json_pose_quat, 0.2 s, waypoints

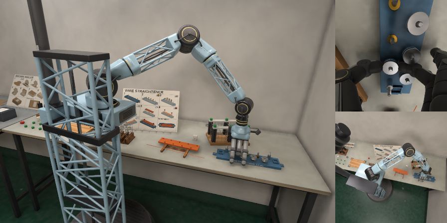R 380 -652 29, 0 -1 -100, -99 -13 0, 29, tips 0 -29 157, 30 95 176, 0 24 159, -30 94 176. Base. Camera -694 -687 653, 85 38 -36, 41 -91 2
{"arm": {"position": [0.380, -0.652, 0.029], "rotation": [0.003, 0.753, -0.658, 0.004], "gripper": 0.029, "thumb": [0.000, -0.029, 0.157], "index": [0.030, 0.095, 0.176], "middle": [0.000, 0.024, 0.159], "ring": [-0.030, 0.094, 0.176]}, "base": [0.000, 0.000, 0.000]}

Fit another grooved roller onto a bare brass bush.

{"arm": {"position": [0.380, -0.653, 0.030], "gripper": 0.031, "middle": [0.000, 0.025, 0.159]}}
